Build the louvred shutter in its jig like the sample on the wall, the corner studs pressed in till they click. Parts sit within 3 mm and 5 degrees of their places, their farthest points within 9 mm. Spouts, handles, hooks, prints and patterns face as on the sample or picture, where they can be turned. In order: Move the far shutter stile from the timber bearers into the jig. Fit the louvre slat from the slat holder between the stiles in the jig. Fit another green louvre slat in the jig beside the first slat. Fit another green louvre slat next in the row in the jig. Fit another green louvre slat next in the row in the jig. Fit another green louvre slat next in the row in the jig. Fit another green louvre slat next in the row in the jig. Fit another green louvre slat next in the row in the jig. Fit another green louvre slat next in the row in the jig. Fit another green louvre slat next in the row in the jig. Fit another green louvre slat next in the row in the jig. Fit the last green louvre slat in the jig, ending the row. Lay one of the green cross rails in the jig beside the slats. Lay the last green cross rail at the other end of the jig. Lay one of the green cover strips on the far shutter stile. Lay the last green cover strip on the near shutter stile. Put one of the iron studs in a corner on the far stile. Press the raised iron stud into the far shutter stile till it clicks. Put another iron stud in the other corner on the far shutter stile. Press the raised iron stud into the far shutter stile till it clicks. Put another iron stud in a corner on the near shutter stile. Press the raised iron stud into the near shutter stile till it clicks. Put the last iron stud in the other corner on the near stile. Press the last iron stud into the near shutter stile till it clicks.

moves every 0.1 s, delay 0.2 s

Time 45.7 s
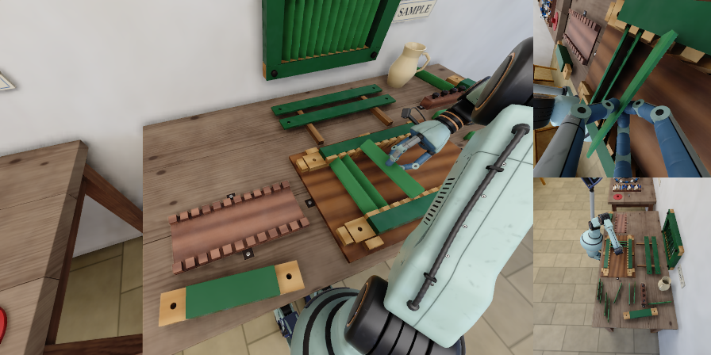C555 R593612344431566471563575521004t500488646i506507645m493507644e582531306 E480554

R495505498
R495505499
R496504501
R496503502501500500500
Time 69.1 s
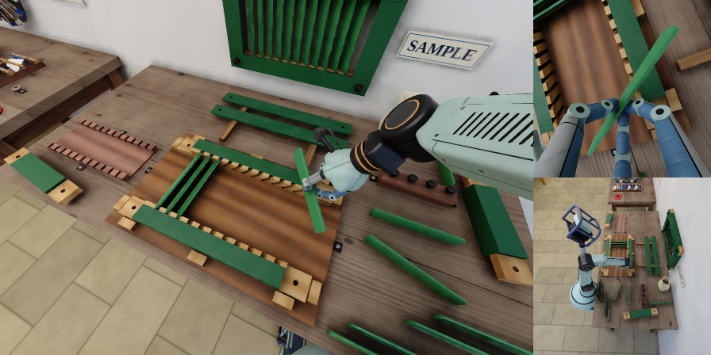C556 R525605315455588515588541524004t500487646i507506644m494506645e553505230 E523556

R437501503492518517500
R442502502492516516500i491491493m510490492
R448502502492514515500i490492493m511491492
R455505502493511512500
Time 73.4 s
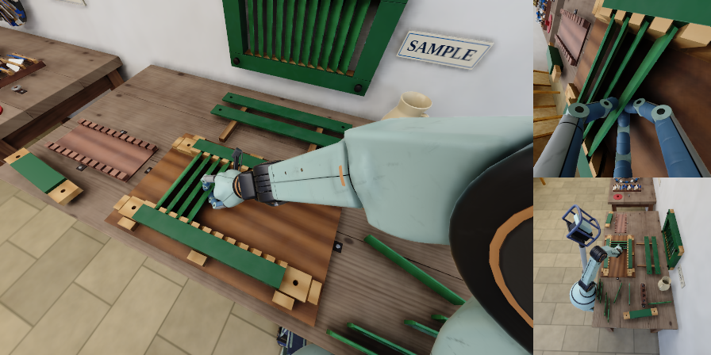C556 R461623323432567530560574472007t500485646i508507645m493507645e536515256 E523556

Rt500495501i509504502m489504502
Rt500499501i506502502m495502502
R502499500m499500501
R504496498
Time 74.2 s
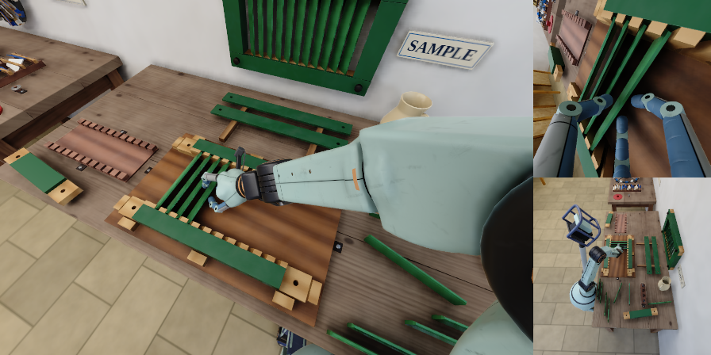C556 R464620322432567530560574471031t500476647i520512647m480512647e537514254 E523556

R534481494505492492500
R546490493506489488500
R556496492507486485500
R559498491508484484500
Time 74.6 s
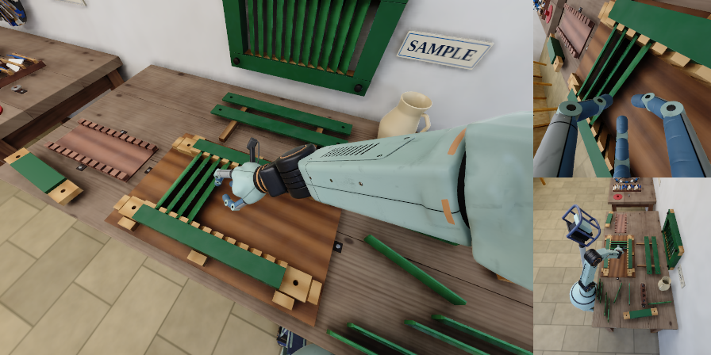C556 R477612319435571528569570482032t500476647i521512647m480512647e545509244 E523556

R559498491508483484500
R559498491507483485500
R559499491505483485500
R559499490505483485500
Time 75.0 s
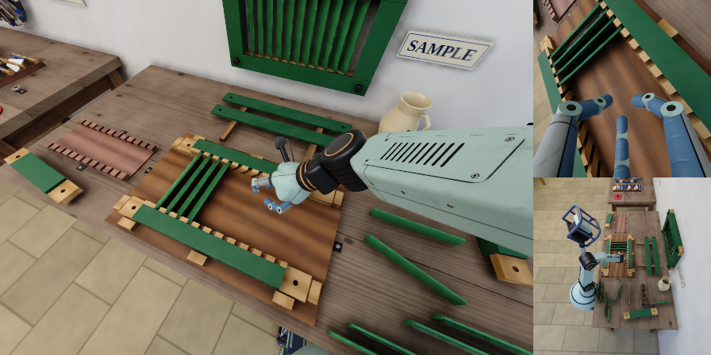C556 R503610314446581523584553508032t500476647i521512647m480512647e551506234 E523556

R560498491505482485500
R560498491504481485500
R560499491503480485500
R560498491502480486500
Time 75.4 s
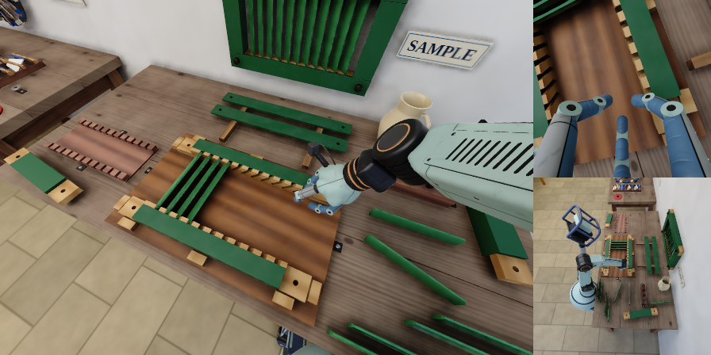C556 R529610309459590517588533534032t500476647i521512647m480512647e552504227 E523556

R559498491501481487500
R559498491501480487500
R558499491500480487500
R558498492499480487500
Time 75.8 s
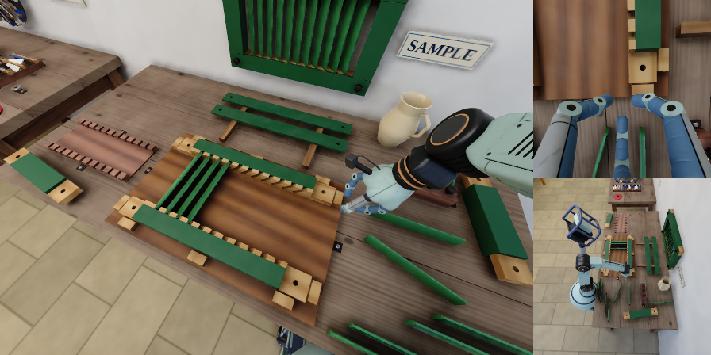C556 R555609305473596510579516560032t500476647i521512647m480512647e553504226 E523556

R554498493499481488500
R549499493498483490500
R544500494498484491500
R537501495498486493500
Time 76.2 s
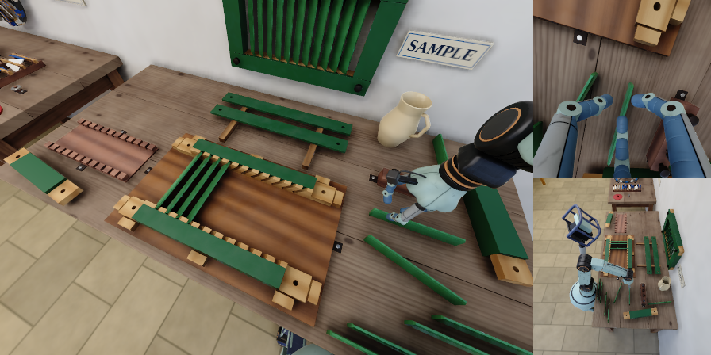C556 R580608300488599504560504580032t500476647i521512647m480512647e554505228 E523556

R529503496498489494500
R522506497499492495500
R514508498499495497500
R507507499
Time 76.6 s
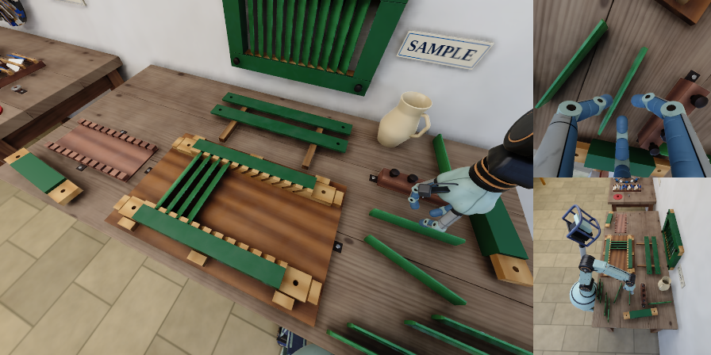C556 R595609298497600500544501590032t500476647i521512647m480512647e556506232 E523556

R503505500500499499500
hold
hold
hold
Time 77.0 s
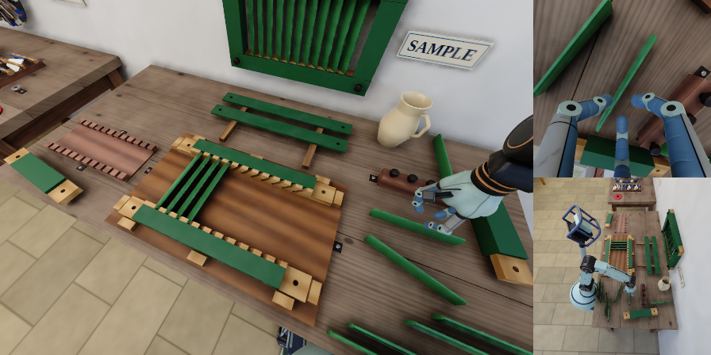C556 R598611297499600499541501591032t500476647i521512647m480512647e558506234 E523556

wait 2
R500505500
R499510500
R499515500
R500519500
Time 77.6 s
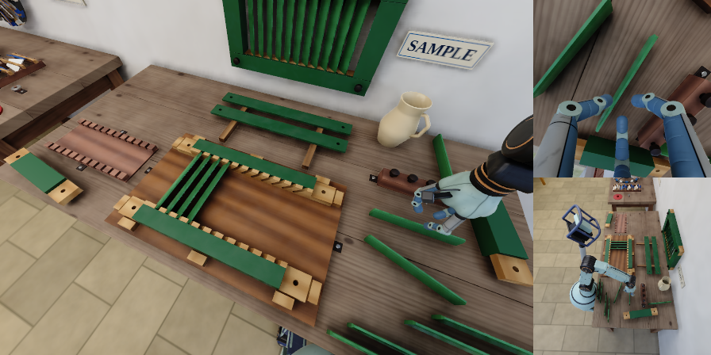C556 R598612297499600499541501591032t500476647i521512647m480512647e558507234 E523556

R500520500
R500517500
R500513500
R500508500
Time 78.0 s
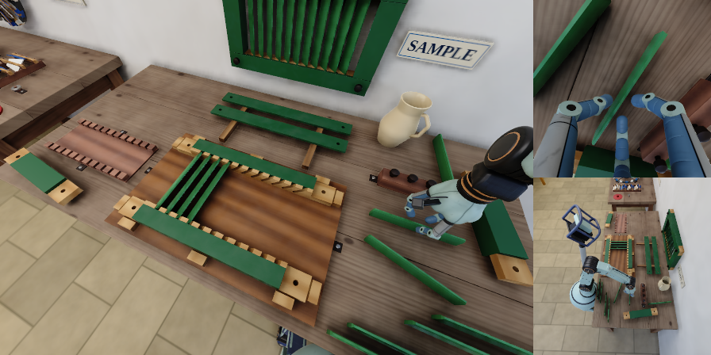C556 R598620297499600499541501591032t500476647i521512647m480512647e560508237 E523556

R500504500
hold
R500500500
hold
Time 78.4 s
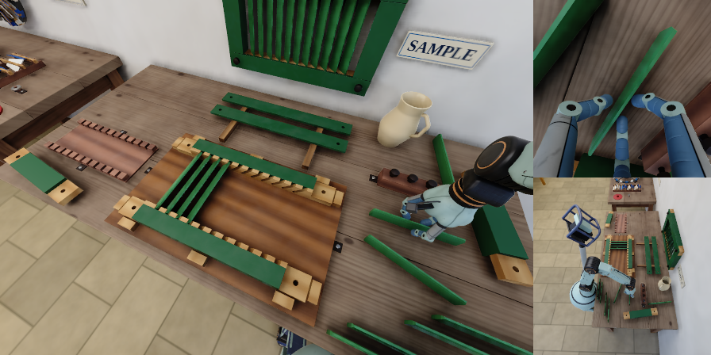C556 R598624297499600499541501591032t500476647i521512647m480512647e561509239 E523556

Rt500507500i495497500m505497500
Rt500513500i490494500m510494500
Ri490494500m510494500
Rt500504498i494497498m506497498
Rt500508495i490494494m510494494
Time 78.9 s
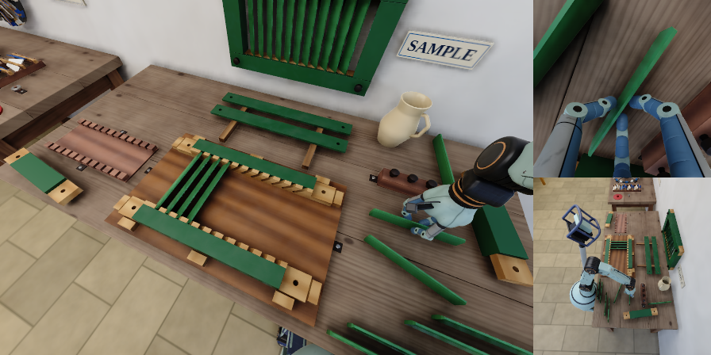C556 R598624297499600499541501591017t500485647i515509647m485509647e561509239 E523556

Rt500513493i486491491m514491491
R500499500t500513493
R500496500t500512494i490492493m511492493
R500491500
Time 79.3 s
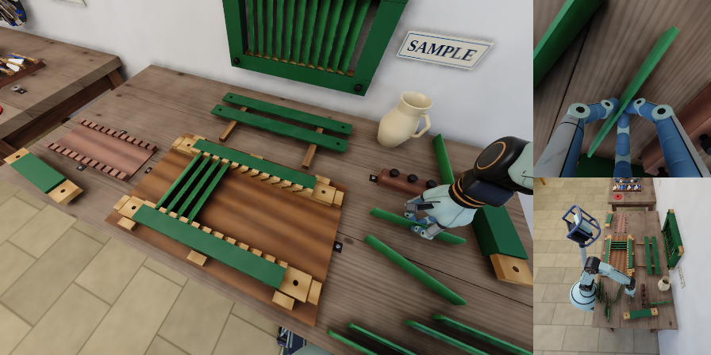C556 R598624297499600499541501591005t500487646i507506644m493506644e561509239 E523556

R500483500m509492493
R500474499
R499466500
R495462501500502501500
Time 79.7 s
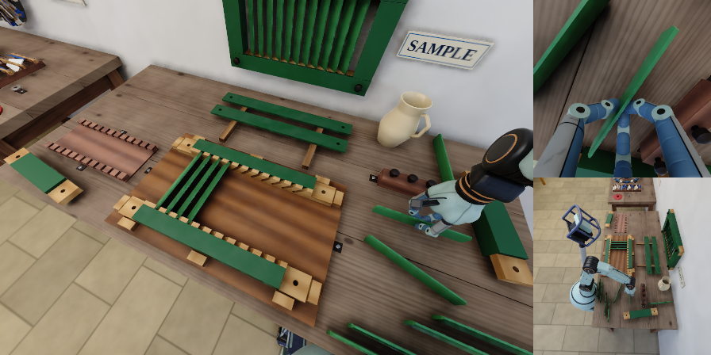C556 R598618297499600499541501591004t500488646i507506644m494506644e560508237 E523556

R481465502501508504500
R465472504501514507500
R452484506501518510500
R444495508501521512500
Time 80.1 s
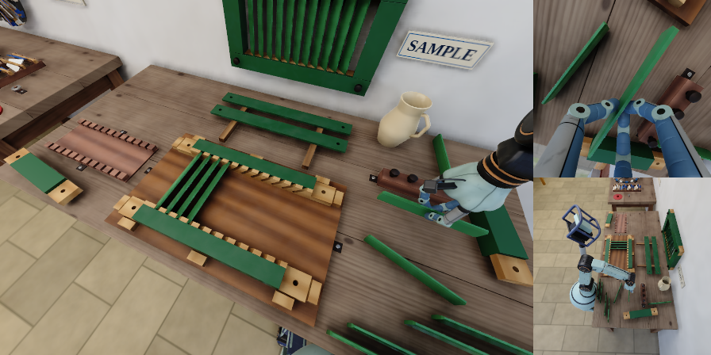C556 R592603298495600501548501588004t500488646i507506644m494506644e555505230 E523556

R440501508501523514500
R440501507500523515500m508491494
R440501507499523515500
R441501508498522515500
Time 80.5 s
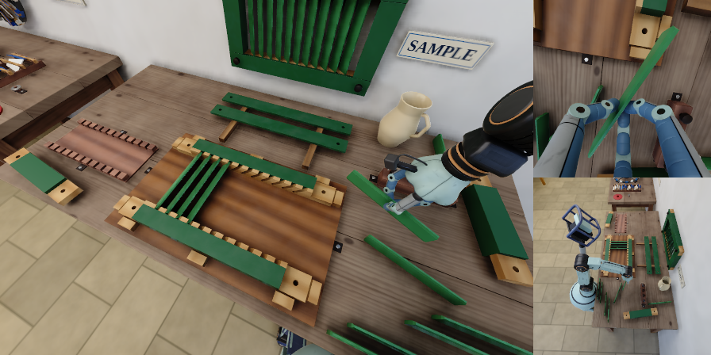C556 R567600302479598506573511568004t500488646i507506644m494506644e552504224 E523556

R440501508497522515500m509492493
R439501508496522516500
R439501508495522517500
R439502507494521517500
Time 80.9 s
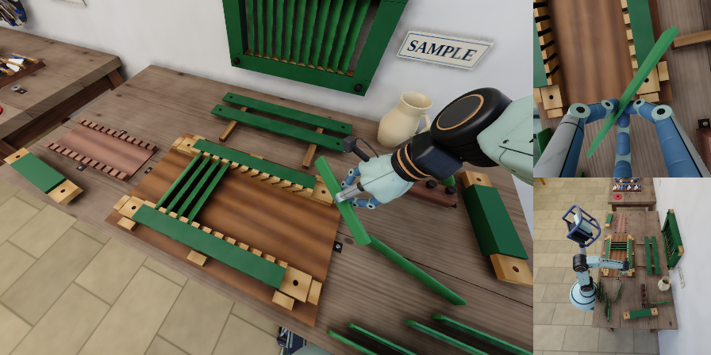C556 R541600306463592512587530540004t500488646i507506644m494506644e552503221 E523556

R440502507493520517500
R440501508492520518500
R441501508491519518500
R442502507491518517500
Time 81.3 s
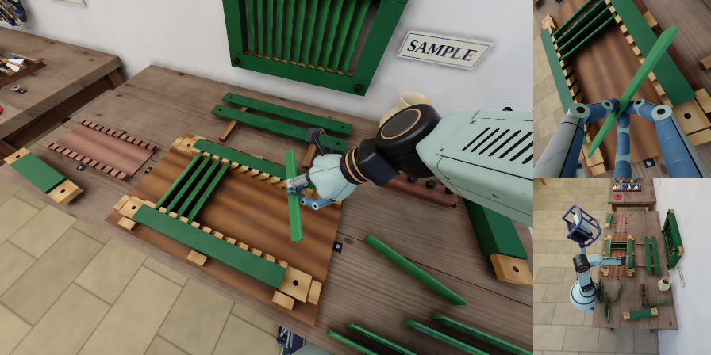C556 R514600309447583518585553509004t500488646i507506644m494506644e553504222 E523556

R446504507491516516500
R455507506492513513500
R465514505494509510500
R474521505497506507500
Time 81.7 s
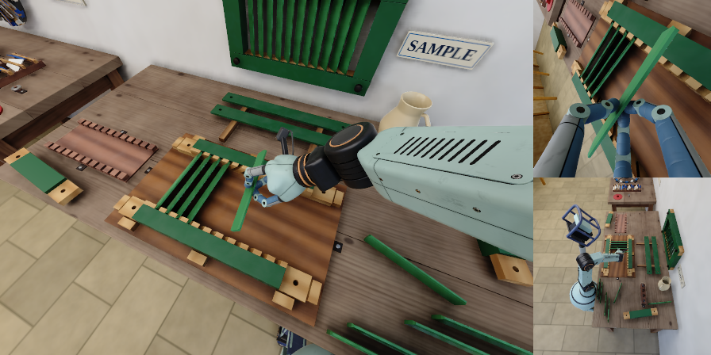C556 R490601313434571523569570481004t500488646i507506644m494506644e552505229 E523556

R483522504
R489520502499502501500
R495514501
R498508501500500501500
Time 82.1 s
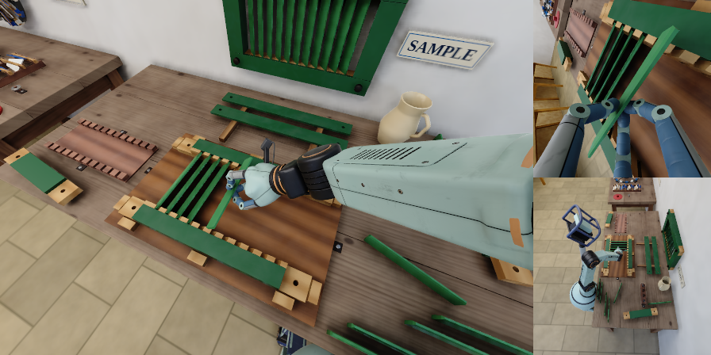C556 R480609315430567525561574473004t500488646i507506644m494506644e548507239 E523556

R499504501
hold
hold
hold
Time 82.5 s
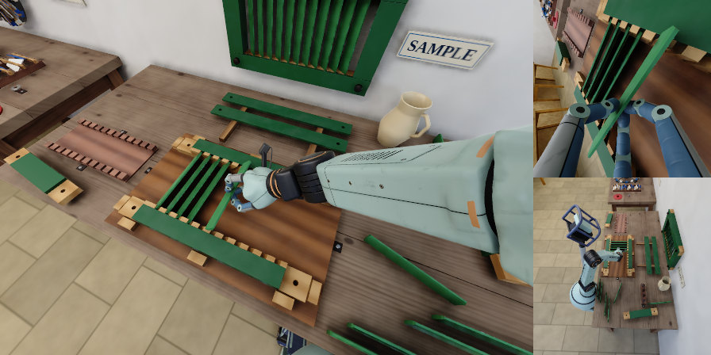C556 R478612315430566525560575472004t500488646i507506644m494506644e547509243 E523556

hold
R498502500
R495504500
R494505501
R495505502
R497504503
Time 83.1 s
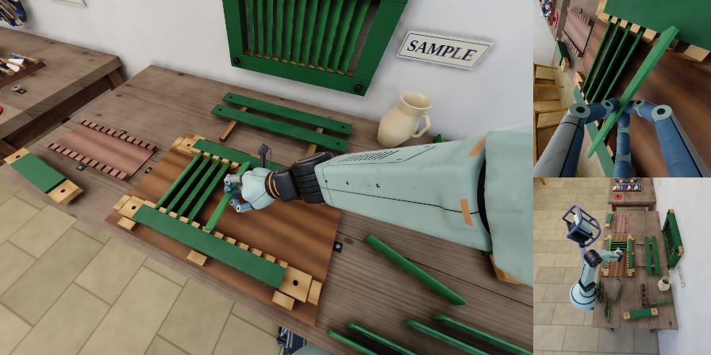C556 R477613315430566525560575472004t500488646i507506644m494506644e546509244 E523556

R498503504501501500500
R498502503502502500500
R497503501502503499500
R496505500502503499500
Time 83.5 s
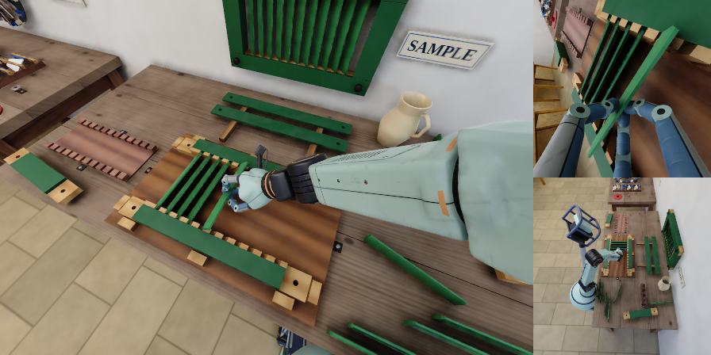C556 R476615317430566526560575472004t500488646i507506644m494506644e545510246 E523556

R494507501
R492509502
R490510504
R490510504
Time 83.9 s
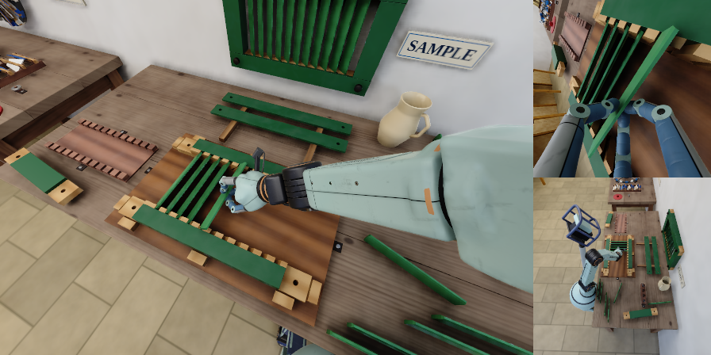C556 R474617317431566530560575472004t500488646i507506644m494506643e544510247 E523556

R490510504
R492508503
R495506502
R498503501
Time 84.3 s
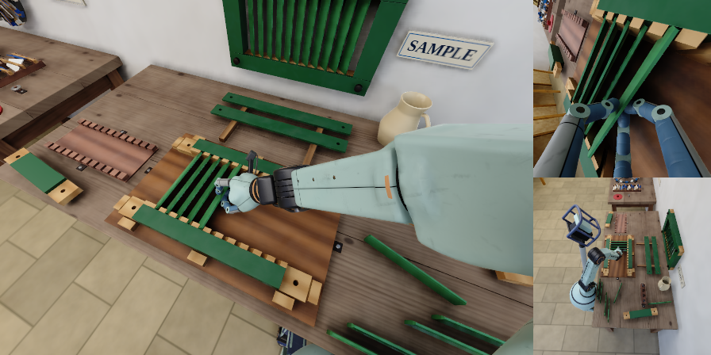C556 R470621319431566530560575472004t500488646i507506644m494506643e541513252 E523556

hold
hold
hold
hold
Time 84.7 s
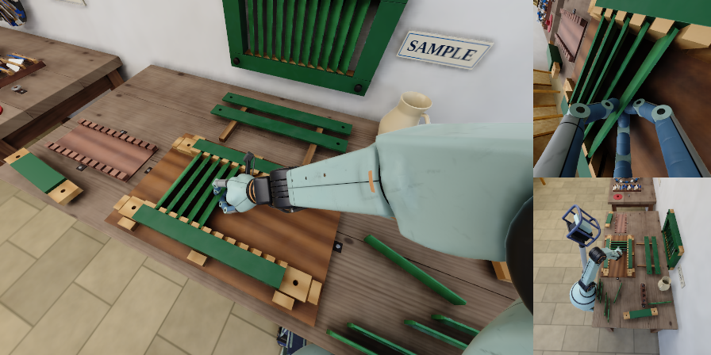C556 R468623320431566530560575472005t500487646i507506644m494507644e540514253 E523556

Rt500506497i495496497m504496497
Rt500501500i499500500m501500500
Rt500498500i502501500m498501500
Rt500496500i504502500m497502500
Rt500491500i509504501m490504501
Rt500490500i512505502m487505502
Rt500494500i509503502m490503502
hold
R502498499i502500501m498500501
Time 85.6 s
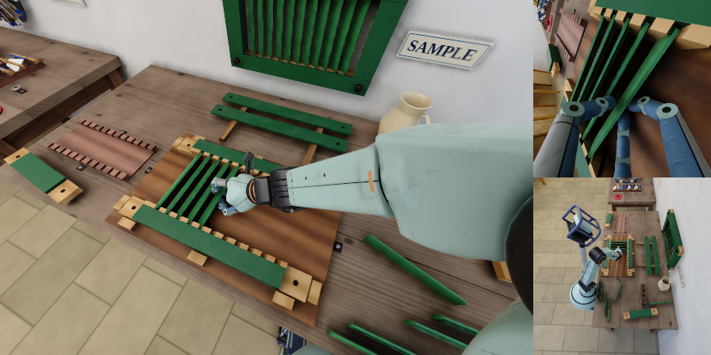C556 R468623320431566530560575472022t500478646i515510645m486511645e540514253 E523556

R505495498i502500501
R509491496m499500501
R514485494
R515475495
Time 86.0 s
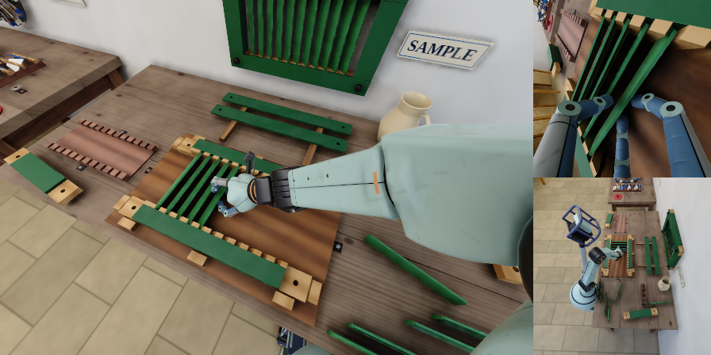C556 R469622319431566530560575472031t500476646i520512646m480512646e540513252 E523556

R513466499500500499500
R522467503499499497500
R539476508498499494500
R552487511498499492500
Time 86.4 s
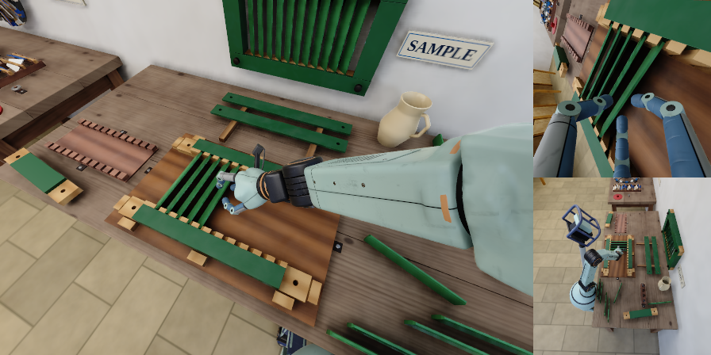C556 R475611317432567530560575472031t500476646i520512647m480512647e546509243 E523556

R559495512497499492500
R561499512497499491500
R562500512497499491500
R561500512497499491500
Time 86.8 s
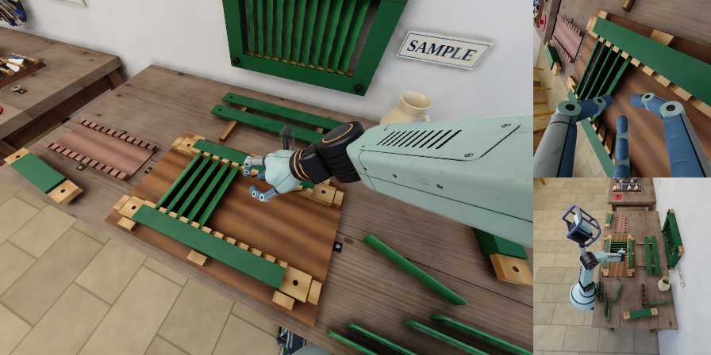C556 R496604321438574527568568471031t500476646i521512647m480512647e551506236 E523556

R561501512497499491500
R561501512497499491500
R561501512497499491500
R561500513497499491500
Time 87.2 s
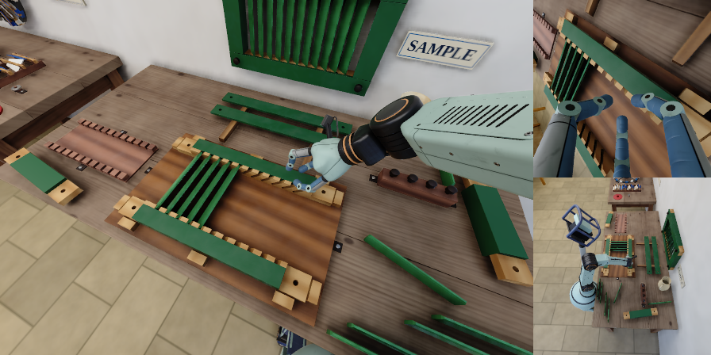C556 R524604326448582523576557469031t500476646i521512647m480512647e553507237 E523556

R561500513497499491500
R562501513497498491500
R561501512497498491500
R560501512497499491500
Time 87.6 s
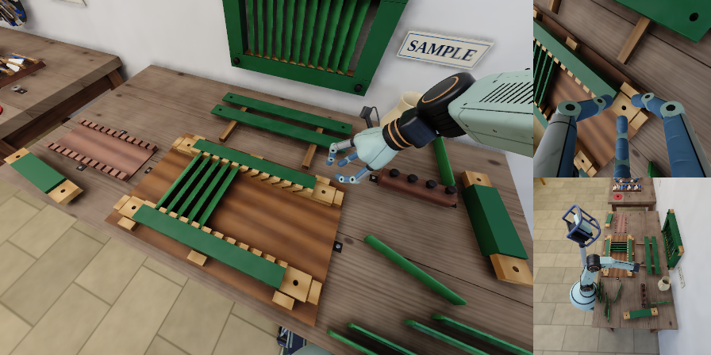C556 R551604330458589518583546468031t500476646i521512647m480512647e557510243 E523556

R561501513497499491500
R560501513497498491500
R561501513497498491500
R561501513497499491500
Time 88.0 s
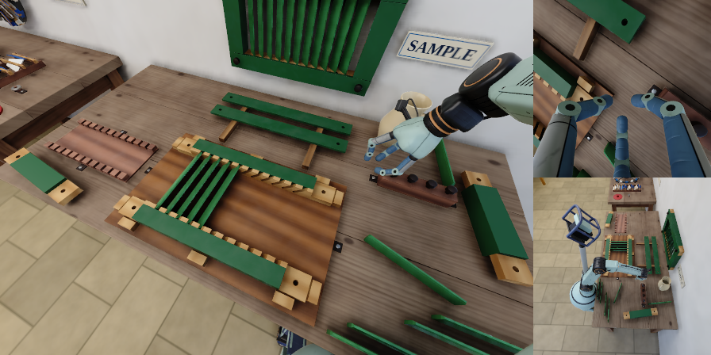C556 R578604335469594513589533468031t500476646i521512647m480512647e564515252 E523556

R561501513497499491500
R560501513497498491500
R560501513497498491500
R557501512497498492500
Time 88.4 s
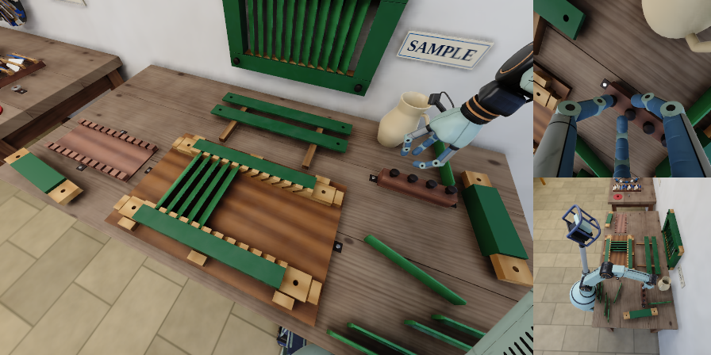C556 R605604340481598507593520468031t500476646i521512647m480512647e574524262 E523556

R552501511497499493500
R545504510498499494500
R537507508499499494500
R529510507499499495500
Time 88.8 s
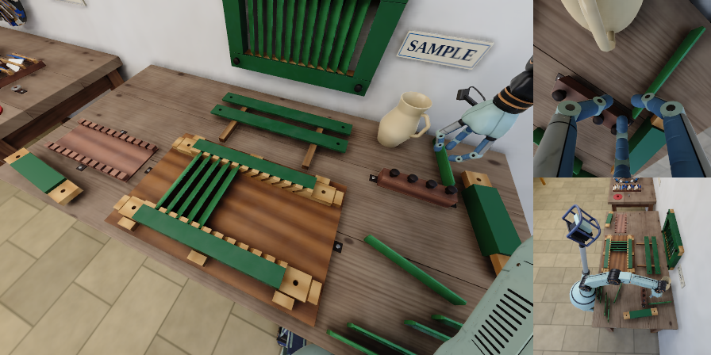C556 R631604344493600502595508469031t500476646i521512647m480512647e585538272 E523556

R519514505499499497500
R511515504
R505510502500500499500
R501506500
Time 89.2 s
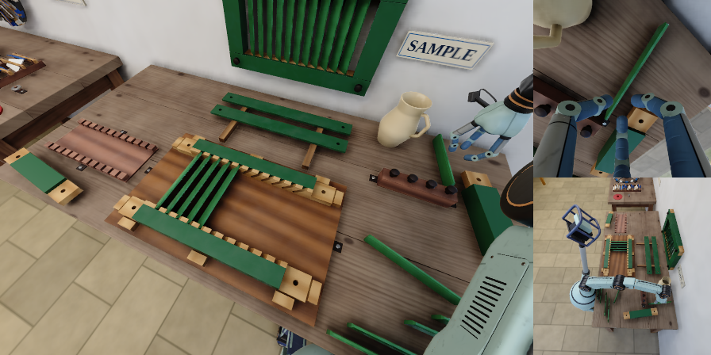C556 R644609347499600500596501471031t500476646i521512647m480512647e593552277 E523556

hold
hold
hold
hold
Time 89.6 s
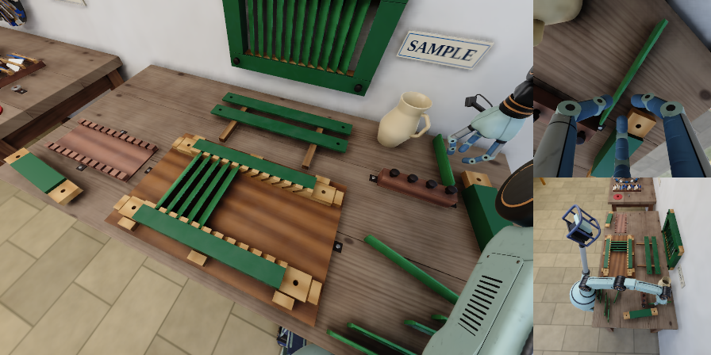C556 R646612347500600500596500471031t500476646i521512647m480512647e593553278 E523556

hold
R500505501
R500510501
R500516500500500501500
R500519500
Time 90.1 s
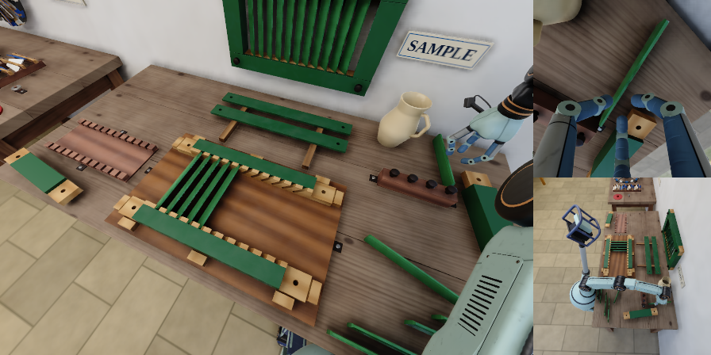C556 R646613347500600500596500471031t500476646i521512647m480512647e593553278 E523556

R500520500
R500517500
R500512500
R500508500
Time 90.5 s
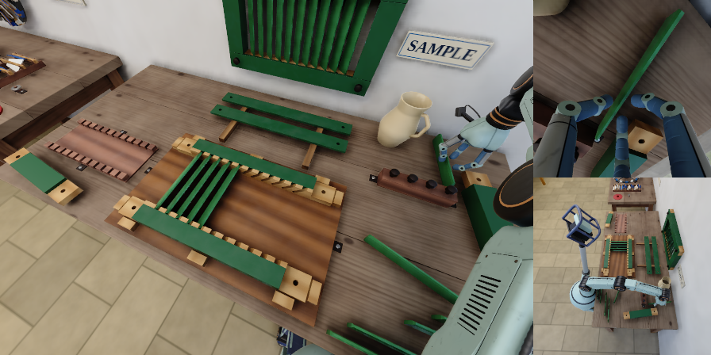C556 R645621347499600500596501471031t500476646i521512647m480512647e594554278 E523556

R500504500
hold
hold
Rt500505501i495497500m506497500
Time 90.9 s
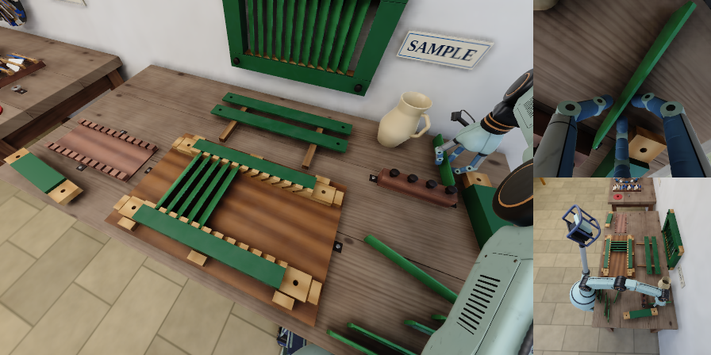C556 R646624347499600500596501471031t500476646i521512647m480512647e594554278 E523556

Rt500511501i489494500m511494500
Rt500511500
Rt500504498i494497497m506496497
Rt500501499i499499499m503498499
Rt500506498i494496497m506496497
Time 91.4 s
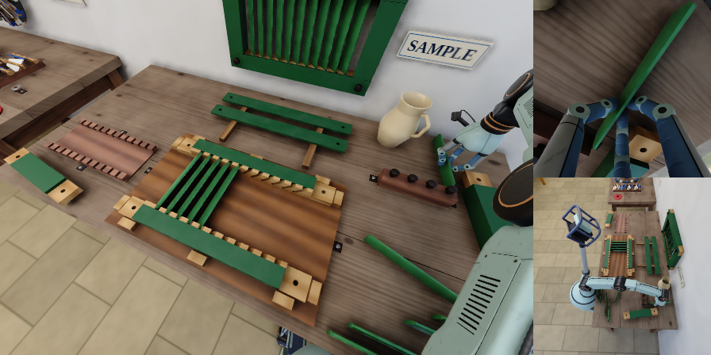C556 R646624347499600500596501471012t500486647i512507647m488507647e594554278 E523556

Rt500512496i488493494m512493494
Rt500515493i484490490m516490490
R500499500i488491492m513490491
R500495500t500514493m511490492
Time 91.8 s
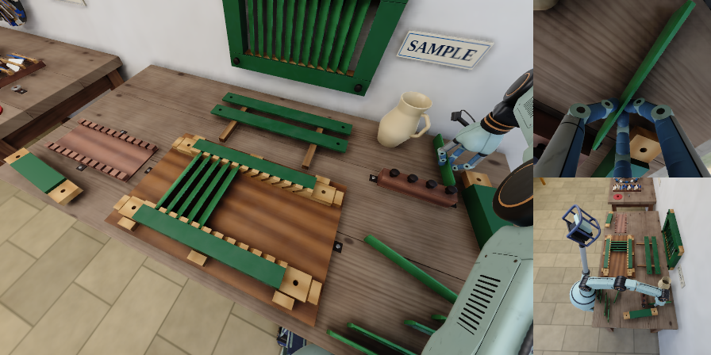C556 R646624347499600500596501471005t500487647i507506645m493506645e594554278 E523556

R500490500i490491493m510490492
R499482499
R499474498
R498466497
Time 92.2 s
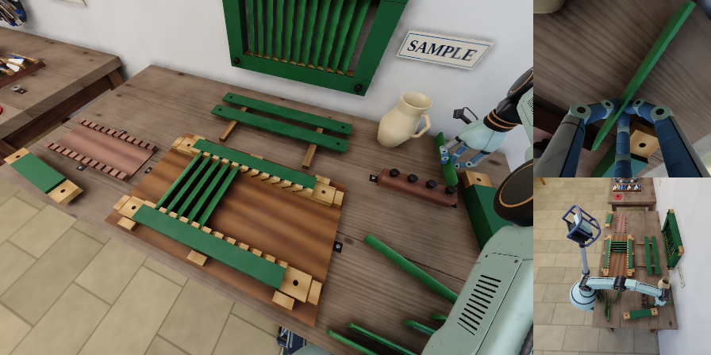C556 R645621347499600500596501471004t500487646i507506644m494506645e593553278 E523556

R495460494
R485461486500500502500i491490493m509489493
R475467478501500503500
R464479470502501505500
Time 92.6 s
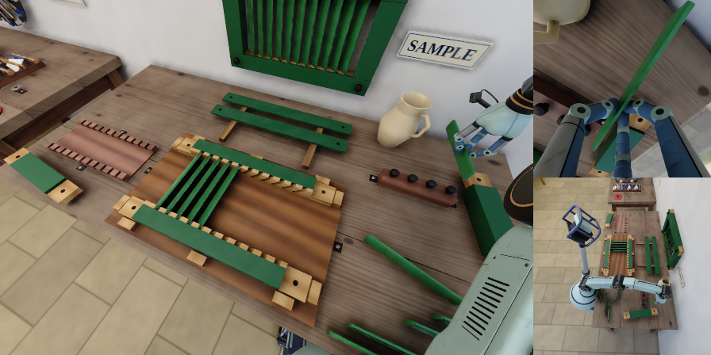C556 R643605345499600500596501471004t500487646i507506644m494506645e592550276 E523556

R456492464502501506500
R451498461501501507500
R450500461501501507500
R450500462502501507500i492489494m508488493
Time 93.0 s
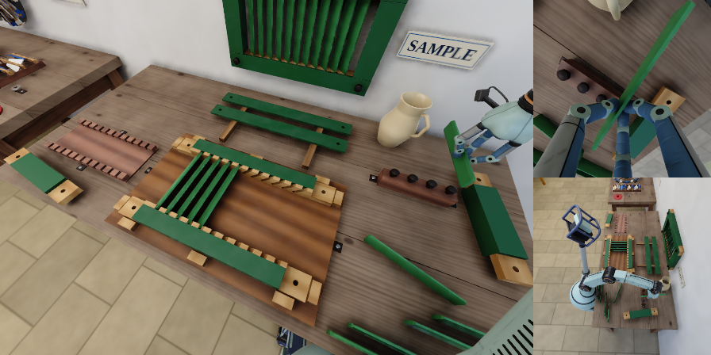C556 R626598332492600503595509470004t500487647i507506644m494506645e581528263 E523556

R450500463502501508500
R448500464502501508500
R448500466502500508500
R447500467502500509500t500514493i488492492m512492492
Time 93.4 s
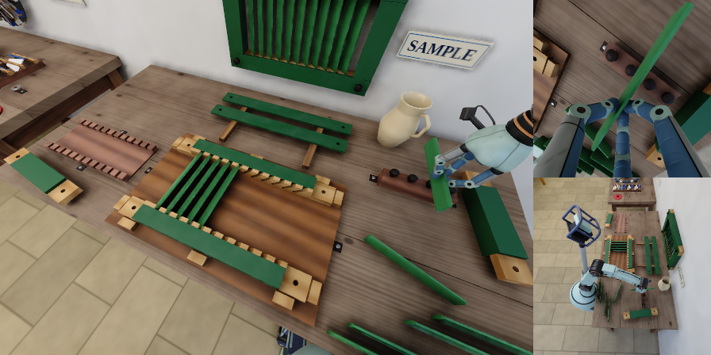C556 R604598315482598507593520469004t500487647i506505645m494505645e567513246 E523556

R446500470501501509500
R444500473501501509500
R443500476502501509500
R441500478502501510500
